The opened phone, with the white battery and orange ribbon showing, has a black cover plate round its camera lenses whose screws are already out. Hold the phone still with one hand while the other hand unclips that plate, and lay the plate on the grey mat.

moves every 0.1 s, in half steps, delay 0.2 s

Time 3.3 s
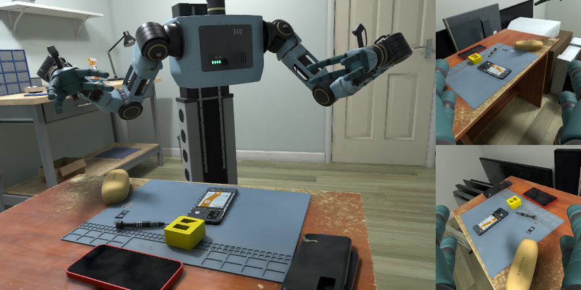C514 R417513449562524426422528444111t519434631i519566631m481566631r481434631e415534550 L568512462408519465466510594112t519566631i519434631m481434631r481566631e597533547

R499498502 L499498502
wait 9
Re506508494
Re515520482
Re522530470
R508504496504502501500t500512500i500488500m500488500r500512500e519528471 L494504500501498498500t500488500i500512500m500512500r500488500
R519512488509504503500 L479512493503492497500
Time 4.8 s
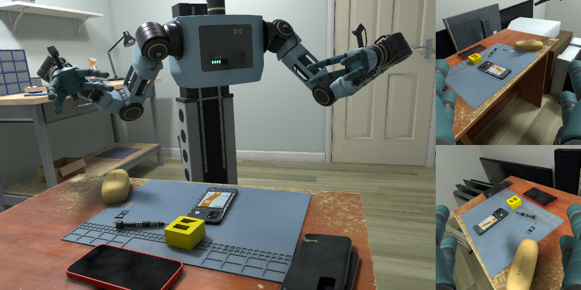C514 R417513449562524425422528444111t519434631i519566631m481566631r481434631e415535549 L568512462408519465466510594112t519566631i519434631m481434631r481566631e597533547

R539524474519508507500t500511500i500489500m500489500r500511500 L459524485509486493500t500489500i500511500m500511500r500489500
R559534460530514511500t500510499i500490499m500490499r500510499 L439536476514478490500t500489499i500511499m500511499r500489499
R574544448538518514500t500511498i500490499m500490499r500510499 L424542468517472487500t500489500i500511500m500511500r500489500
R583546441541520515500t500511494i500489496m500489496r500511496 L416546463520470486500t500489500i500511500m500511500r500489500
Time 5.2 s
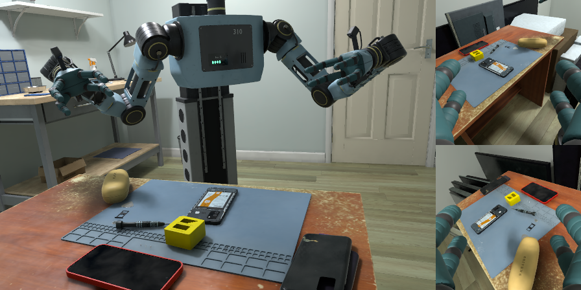C514 R421516446560530426420530448090t519447631i519554632m481554632r481446632e417538546 L564515460411523461462508592091t519553631i519446631m481446631r481554631e597534548

R586546440541520517500t500513487i500488488m500488488r500512488 L412548460520468486500t500488500i500512500m500512500r500488500
R588544440541520517500t500506491i500493491m500493491r500507491 L412546462520468486500t500499500i500501500m500501500r500499500e471516492
R588544438541520517500t500505492i500495491m500495491r500505491e428468393 L412546462520468486500t500492499i500513499m500513499r500487499e466516483
R588544438541520515500t500500499i500498500m500498500r500502500 L410544461520468486500t500496500i500504500m500504500r500496500
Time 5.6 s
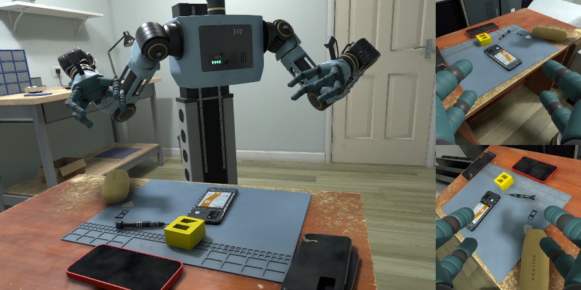C514 R434524436548552430412533465061t519463623i519540625m481540625r481460625e409534542 L551523453421535450447501585064t519539631i519459631m481459631r481541631e593537549

R589546436541520515500t500506498i500489498m500489498r500511498 L410546461520468486500i500505500m500505500r500495500
R588546438541520515500t500502499i500497499m500497499r500503499 L412546462518468485500t500492500i500512499m500512499r500488499
R586546440541518517500t500506498i500491497m500491497r500509497 L414546462518468485500t500500501i500501500m500501500r500499500e445506459
R585546441541518517500t500508497i500488495m500488495r500512495 L416546463518470485500t500501500e438504454
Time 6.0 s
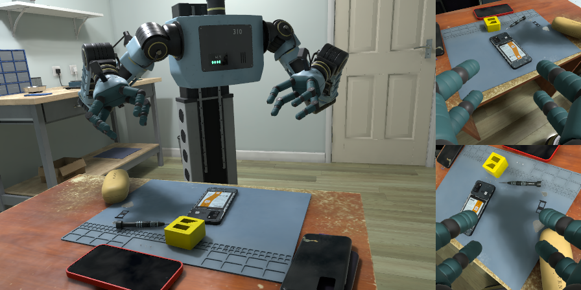C514 R449532425536572440407532482050t519467619i519533621m481533621r481467621e398528522 L536531446434547442433497574054t519535631i519464631m481464631r481536631e588539546

R577546445539518516500t500499499i500503499m500503499r500497499e506388332 L419546464518470485500e433502455
R561546448535520515500t500495501i500507499m500507499r500493499e530418358 L427542467517472487500e437498458
R549542452531520513500e562480388 L434540472515474488500t500501500e438494460
R552544451532518512500 L434542472517474489500e446486455
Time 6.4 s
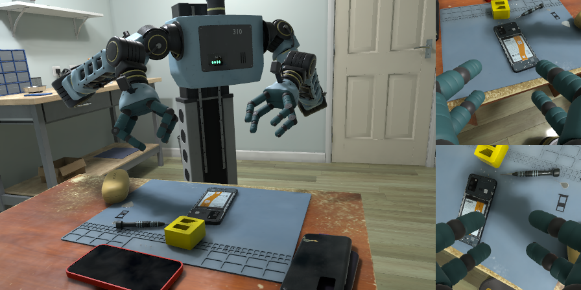C514 R464541415524587456403525498041t519470616i519528618m481528618r481472618e394513492 L522539439448558437421495561052t519534631i519466631m481466631r481534631e578540539

R566550447536516513500 L426548469517474487500e452472444
R578558443539516514500 L421554465520472486500e454458434
R584562443541518517500 L420558463518470485500e449448428
R578560449539516516500 L429556468518470485500e447444434
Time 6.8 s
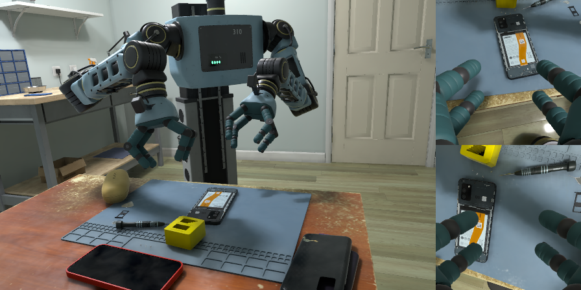C514 R472550407513595472402517514052t519466618i519535618m481535618r481465618e408514475 L511547434462568437413495548054t519535631i519465631m481465631r481535631e569538531

R568554459533514514500 L437550473516474486500e446444442
R551542470524510509500 L454538481512480490500e452452455
R537532481517508506500 L466528488509486493500e463462467
R520518490509506505500 L481516493506490496500e478474479
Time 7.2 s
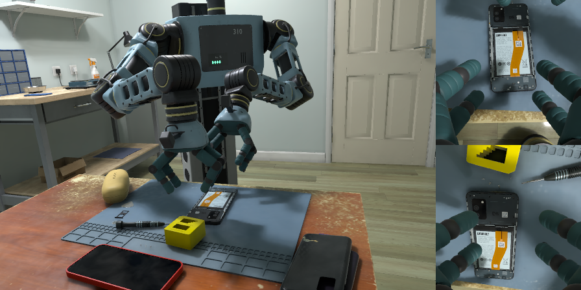C514 R484560398503600494403504525053t519466618i519535618m481535618r481465618e433517462 L499557428477576440406499533054t519535631i519465631m481465631r481535631e560530520

R511510498 Le489486490
hold
R501500503500500500500
hold
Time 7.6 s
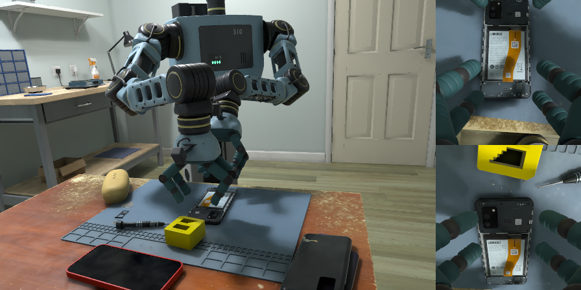C514 R487564396500600500404500528053t519466618i519535618m481535618r481465618e443516459 L496560426483579441404500528054t519535631i519465631m481465631r481535631e556525516

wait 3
R501496504 L501498504
R502496505
hold
hold
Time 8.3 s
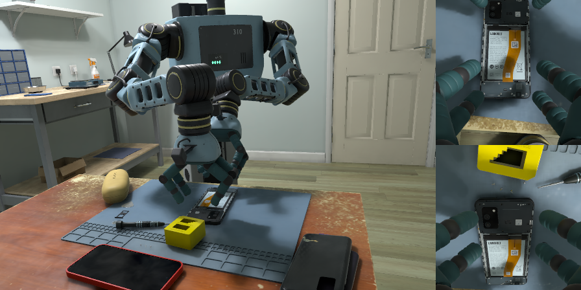C514 R487564396500600500404500528053t519466618i519535618m481535618r481465618e444516459 L496560426483579441404500528054t519535631i519465631m481465631r481535631e556525516

L503498503
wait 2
L501498503
L499498502e519474483
Le535450468
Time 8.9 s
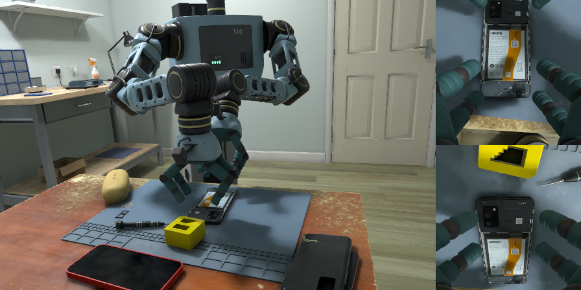C514 R487563397500600500404500528053t519466618i519535618m481535618r481465618e443516459 L496560426483579441404500528054t519535631i519465631m481465631r481535631e556525516

Le545428459
Le541416457
L503498503e531410460
L502500501e519412466
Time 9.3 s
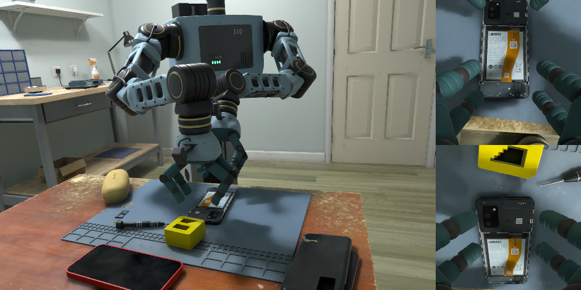C514 R487563396500600500404500528053t519466618i519535618m481535618r481465618e444516459 L495560426483579441404500528054t519535631i519465631m481465631r481535631e560519512

R499500502 L503504492e499442478
R501504503 L502510482e484474490
R503510503 L498516476e470496495
R503514503 L495518473
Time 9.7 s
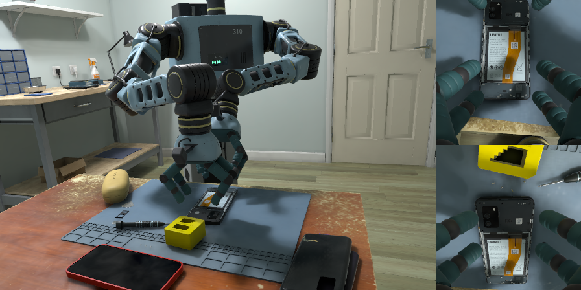C514 R487564396500600500404500528053t519466618i519535618m481535618r481465618e443516459 L496560425483579441404500528054t519535631i519465631m481465631r481535631e564505506

R503516503 L497516480
R503516503 L498514487
R504516501 L499514496
R504512501 L501516498
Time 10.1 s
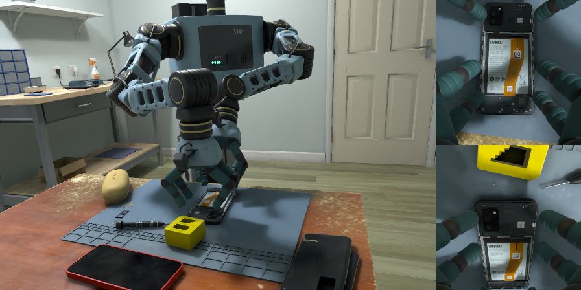C514 R488566396500600500404500528053t519466618i519535618m481535618r481465618e444516459 L495563421483579441404500528054t519535631i519465631m481465631r481535631e559505506

R504508501 L500518500
R503504503 L500518500
L502516501
L503516499
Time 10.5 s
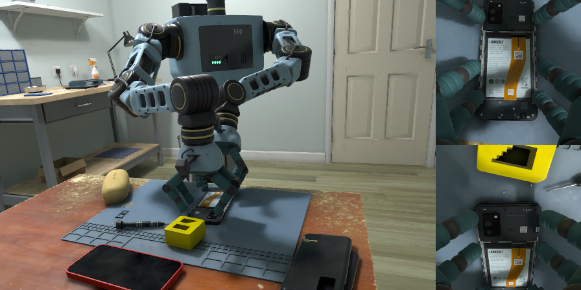C514 R488568396500600500404500528053t519466618i519535618m481535618r481465618e445517460 L495566420483579441404500528054t519535631i519465631m481465631r481535631e557506506

L503516499
L503516499500500500500
Lr500501501
hold
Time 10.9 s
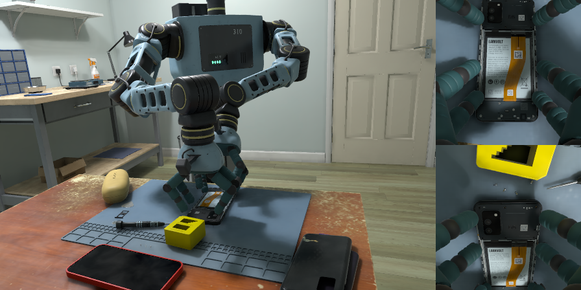C514 R488568397500600500404500528053t519466618i519535618m481535618r481465618e445517460 L495567420483579441404500528054t519535631i519465631m481465631r481534631e556506506

hold
hold
Lm500499501r500502501
R501500498
Lm500499502
R501502498
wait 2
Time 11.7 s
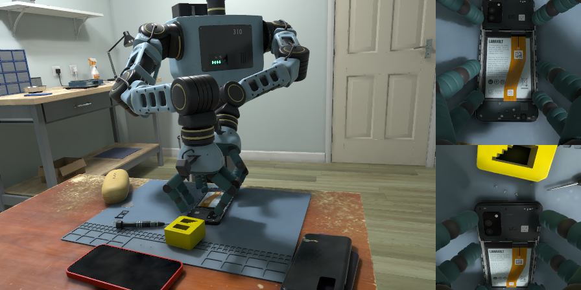C514 R488569396500600500404500528053t519466618i519535618m481535618r481465618e445517460 L495567420483579441404500528054t519535631i519465631m481465631r481535631e556506506

hold
R500504500 Lr500502502
R498510499
R498512499
R498512499 Lm500498501r500502501
R500512500
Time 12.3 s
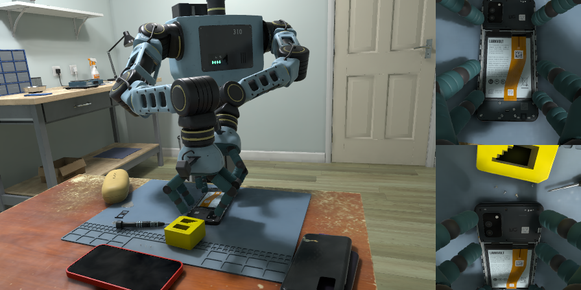C514 R488569396500600500404500528053t519466618i519535618m481535618r481465618e446517460 L495566420483579441404500528054t519535631i519465631m481465631r481535631e556506506

R500512500
R500512500
R500512500
R500514500i500499499m500499499
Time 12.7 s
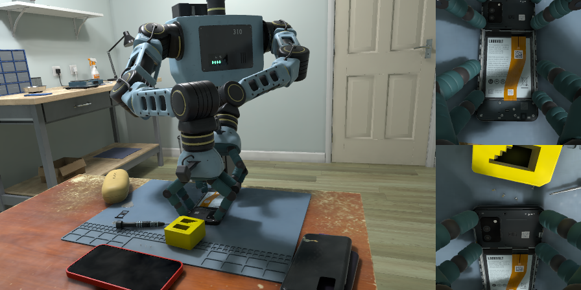C514 R488571396500600500404500528053t519466618i519535618m481535618r481465618e446517460 L495566420483579441404500528054t519535631i519465631m481465631r481535632e556506506

Rt500499500
hold
Rr500501499 Lm500498500
Lr500503500
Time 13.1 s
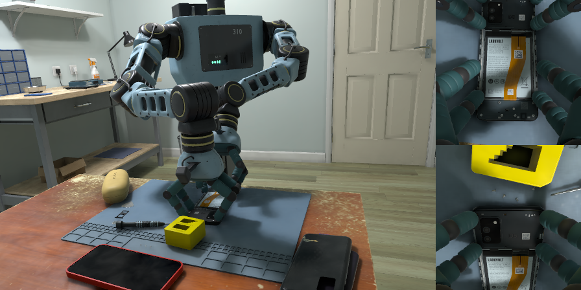C514 R488572396501600499404501528053t519466617i519535618m481535618r481465618e446517460 L495566420483579441404500528054t519535631i519465631m481465631r481535632e556507506

hold
Rt500506495
Rr500499500
Rt500504497r500501500
Rt500508498i500486496m500486496r500513497 Lm500497501
Rt500515494i500474489m500474489r500524490
Rt500521490i500466482m500466482r500532484
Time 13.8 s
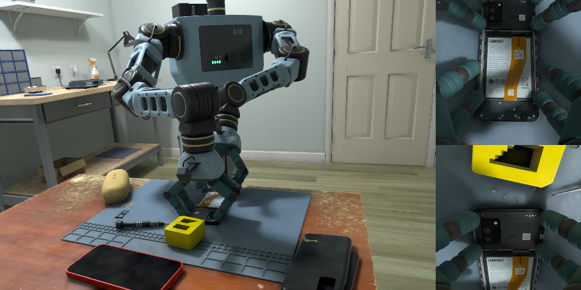C514 R488572396500600500404500528051t519468616i519536618m481535618r481465617e446517460 L495567420483579441404500528054t519535631i519465631m481466631r481535631e556507506

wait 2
R498510499500498494500m500469483 Lr500502501
R498508499498498489500
R498506499497500486500
R498504499495500485500 Lm500496502
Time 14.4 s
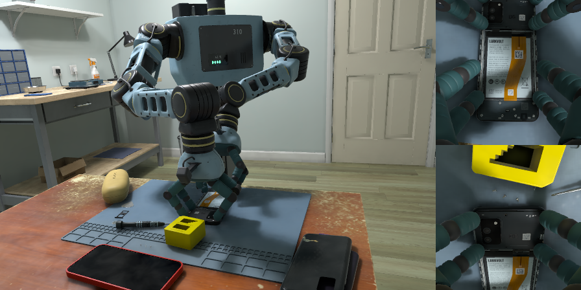C514 R488572396500600500404500528051t519468616i519535618m481533617r481468617e446517460 L495567420483579441404500528054t519535631i519465631m481465631r481535631e555507506

R497502501495498485500
R497502501497498486500i500470484m500470484
R497500501497498486500
R496500501497500486500i500472485 Lm500495501
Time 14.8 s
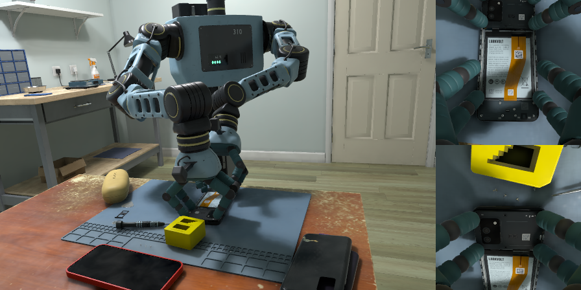C514 R488572396507600497404508528048t519467616i519532617m481533616r481467617e442519461 L495567420483579441404500528054t519535631i519465631m481466631r481535631e556507506

R496496501497500490500
R497494501499500496500
R500490500499500502500i500476487m500469484 Lr500501501
R500486500502500505500
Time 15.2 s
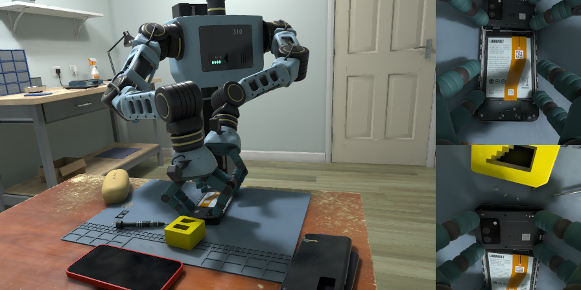C514 R488571396514599496405515528044t519468616i519529616m481533617r481467617e439520462 L495566420483579441404500528054t519535631i519465631m481466631r481536631e556506506

R503484499502500511500
R504486499505500517500
R504490499506500519500
R504494499506500519500
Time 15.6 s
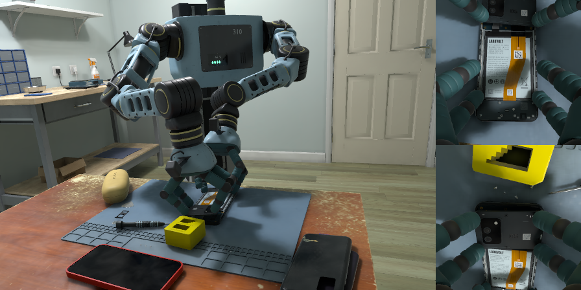C514 R488569396512599496405512528044t519468616i519529616m481533617r481468617e439519462 L495566420483579441404500528054t519535631i519465631m481465631r481535631e556506506

R503496499505500515500 Lr500503501
Lm500496500
hold
hold
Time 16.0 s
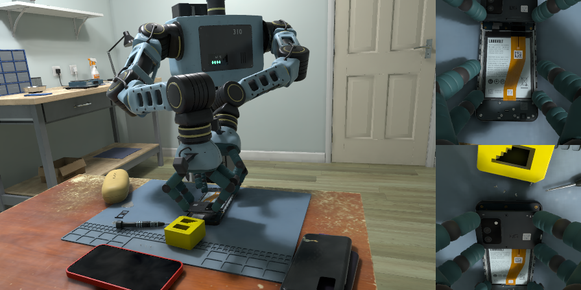C514 R488568396501600499404502528044t519468615i519529616m481533617r481468617e444516459 L495566420483579441404500528054t519535631i519465631m481465631r481535631e556506506

R502500501
hold
hold
R484502514 L504498501
R464504529t500517492i500480491m500473487r500525488 L505480504r500504500
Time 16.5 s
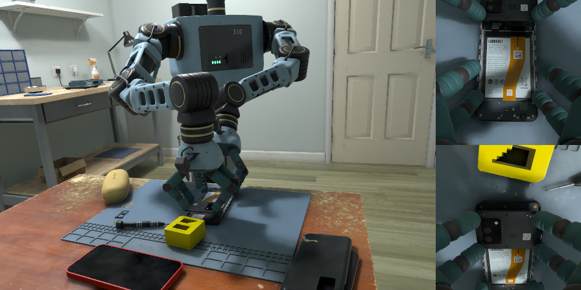C514 R488567396500600500404500528044t519468615i519529616m481533617r481468617e445516459 L495567420482579441404500528054t519535631i519465631m481464631r481534631e556506506

R435504549t500515494i500483493m500476490r500522491 L508466513
R417502566t500502500i500488495m500483493r500522491e397526544 L510456531m500498501
R415506571t500487505i500507499m500501497r500509494 L516446557m500502500r500499500
R427512561i500508498r500510492 L521444571m500503500r500497500
